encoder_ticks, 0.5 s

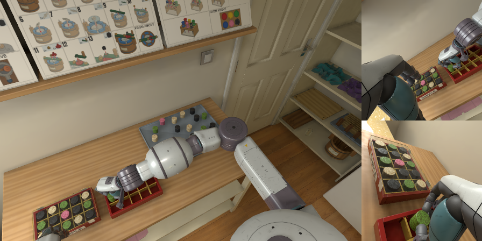R joints 131 6 -98 96 63 -57 56, 683 311 56, 3 3 -100, 71 70 4, 15, tips 24 33 133, 26 82 136, 8 55 81. L joints 98 115 -28 133 108 -76 30, 425 450 331, 0 -1 -100, -100 -1 0, 119, tips 21 14 152, 30 -130 154, 6 -130 154. Torso joints 324. Base. Camera 199 222 1024, 58 -32 -75, -47 -88 1
3535,2120,935,3146,2769,1405,2690,15,24,33,133,26,82,136,8,55,81,3163,3354,1735,3556,3276,1180,2386,119,21,14,152,30,-130,154,6,-130,154,324,0,0,2048

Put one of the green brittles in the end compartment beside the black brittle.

3526,2118,920,3145,2752,1417,2701,11,24,34,132,27,78,134,8,55,81,3163,3353,1737,3555,3276,1179,2386,119,21,14,152,30,-130,154,6,-130,154,323,0,0,2048
